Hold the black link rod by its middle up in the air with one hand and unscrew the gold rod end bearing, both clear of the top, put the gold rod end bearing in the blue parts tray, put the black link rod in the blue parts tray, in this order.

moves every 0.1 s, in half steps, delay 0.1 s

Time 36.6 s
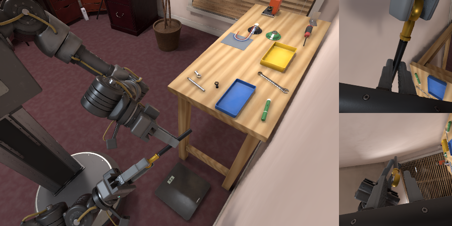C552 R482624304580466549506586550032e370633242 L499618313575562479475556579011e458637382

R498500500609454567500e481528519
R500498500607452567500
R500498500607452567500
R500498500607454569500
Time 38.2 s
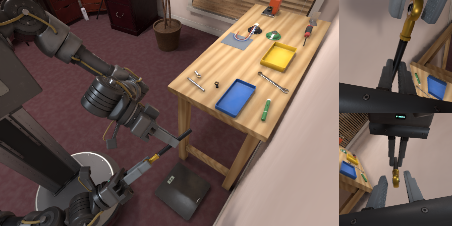C552 R482624304580466550515431429032e362648269 L499618313575562479475556579011e458637382

R500500498502500502500
hold
hold
R500500500500500500468
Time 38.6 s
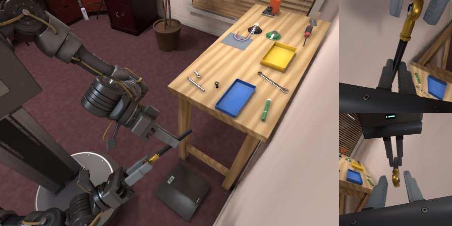C552 R482624304580466549517434427032e362648269 L499618313575562479475556579011e458637382

hold
hold
hold
hold
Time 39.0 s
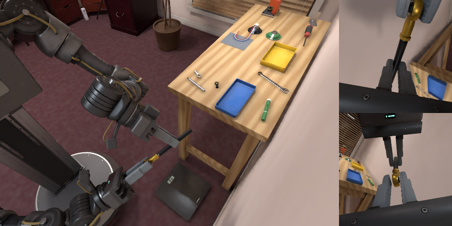C552 R482624304580466549517434427012e362648269 L499618313575562479475556579011e458637382

hold
R498500500493502495500
R498500500460516476500
R500500500422532451500e498492460
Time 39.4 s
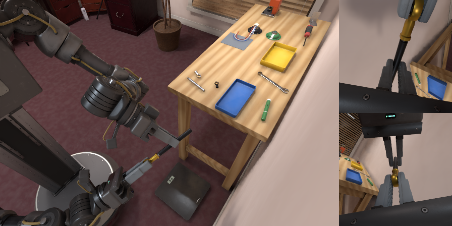C552 R482624304580466549511428432012e362648268 L499618313575562479475556579011e458637382

R500498500398544436500
R498500500391546433500
R498500500391546433500
R498500500391546431500
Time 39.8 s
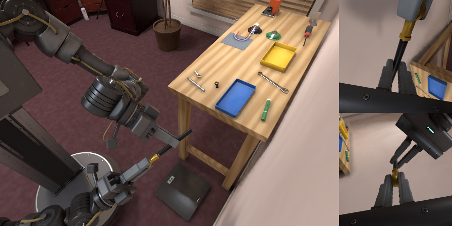C552 R482624304580466549463407497012e362646259 L499618313575562479475556579011e458637382

R500498500391546431500e511476452
R500500500391546431500
R500500500391546433500
R498500500391546433500
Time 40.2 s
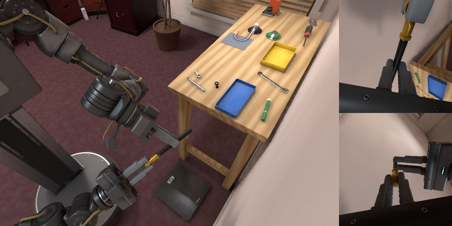C552 R482624304580466549440455566012e364642251 L499618313576562479475556579011e458637382

R498498500391544433500
R500500500391546431500
R500500500391546431500e522468468
R500500500393546433500
